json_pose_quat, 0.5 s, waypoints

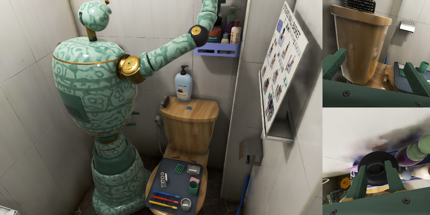R 564 -400 906, 49 16 -86, 30 -95 -1, 31. L 262 4 237, 46 -89 0, -89 -46 -1, 106. Base. Camera -608 -885 1228, 64 49 -60, 56 -83 -7
{"right": {"position": [0.564, -0.400, 0.906], "rotation": [0.043, -0.952, -0.145, -0.265], "gripper": 0.031}, "left": {"position": [0.262, 0.004, 0.237], "rotation": [0.365, 0.600, -0.372, 0.607], "gripper": 0.106}, "base": [0.000, 0.000, 0.000]}

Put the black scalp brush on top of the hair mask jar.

{"right": {"position": [0.565, -0.400, 0.897], "rotation": [0.038, -0.957, -0.149, -0.247], "gripper": 0.000}, "left": {"position": [0.262, 0.005, 0.237]}}
